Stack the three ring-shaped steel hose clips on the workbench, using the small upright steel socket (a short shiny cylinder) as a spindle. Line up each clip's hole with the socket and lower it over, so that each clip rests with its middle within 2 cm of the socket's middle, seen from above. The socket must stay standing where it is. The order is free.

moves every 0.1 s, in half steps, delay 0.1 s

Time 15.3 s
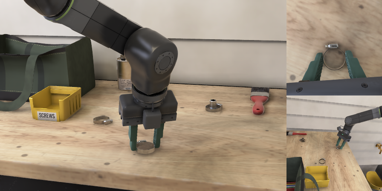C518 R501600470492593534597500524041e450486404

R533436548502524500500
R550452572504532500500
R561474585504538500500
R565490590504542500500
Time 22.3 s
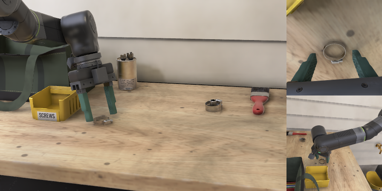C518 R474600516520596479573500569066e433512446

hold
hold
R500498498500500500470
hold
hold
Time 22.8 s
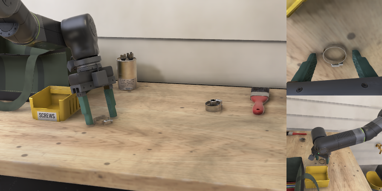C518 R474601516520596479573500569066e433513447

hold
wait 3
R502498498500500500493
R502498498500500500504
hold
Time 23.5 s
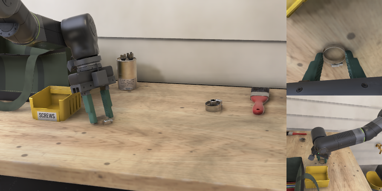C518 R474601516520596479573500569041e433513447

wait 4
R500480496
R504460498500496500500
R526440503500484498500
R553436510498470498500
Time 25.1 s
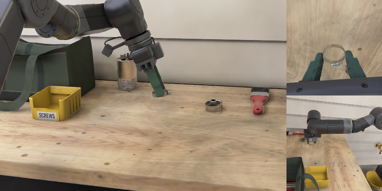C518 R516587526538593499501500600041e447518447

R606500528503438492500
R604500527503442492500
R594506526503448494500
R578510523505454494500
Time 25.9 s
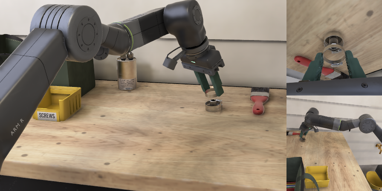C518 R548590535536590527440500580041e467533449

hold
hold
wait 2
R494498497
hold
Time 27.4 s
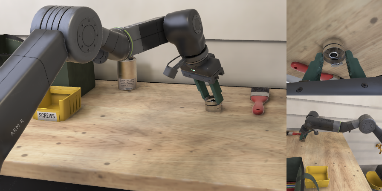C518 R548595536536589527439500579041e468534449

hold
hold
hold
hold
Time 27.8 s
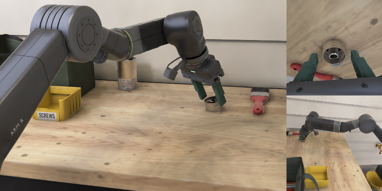C518 R548596536535589528439500579061e468534449

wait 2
R495486493
R487470489
R480448484
R474436479
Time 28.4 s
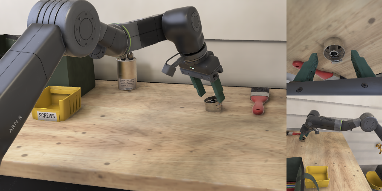C518 R547593535535589528439500579061e467531448

R472432477
R474438479
R482452484
R487468489
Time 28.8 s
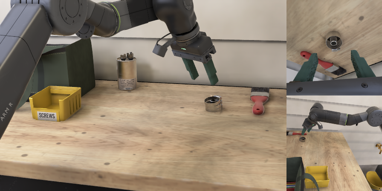C518 R541579530536589528439499579061e462520443

R493482493
hold
hold
hold
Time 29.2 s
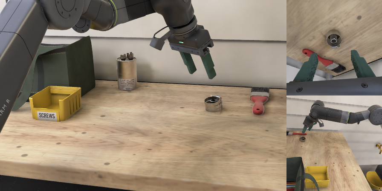C518 R540576529535589528439500579061e461518441

hold
hold
hold
hold
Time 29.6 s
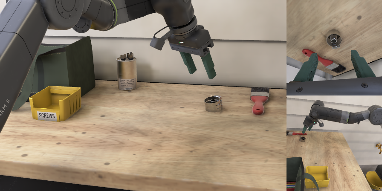C518 R540576529535589528439500579061e461518441

hold
hold
hold
hold
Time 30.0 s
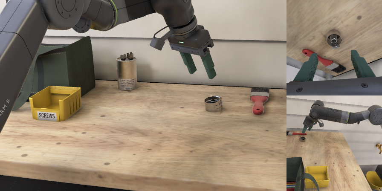C518 R540576529535589528439500579061e461518441

done
